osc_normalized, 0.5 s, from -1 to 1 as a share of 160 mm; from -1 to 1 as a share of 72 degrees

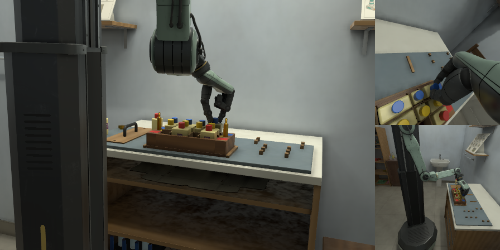R 218 515 117, -1 1 -100, 95 32 0, 6, tips 20 37 148, 22 71 150, 8 54 76, -14 52 68. Base. Camera 113 -706 327, 1 98 -19, 100 0 3

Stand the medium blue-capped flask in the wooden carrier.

[-0.001, -0.001, -0.079, 0.000, 0.000, 0.000, 1.00, -0.005, -0.045, 0.012, -0.004, 0.043, 0.014, 0.000, 0.000, 0.000, 0.000, 0.000, 0.000, 0.000, 0.000, 0.000]
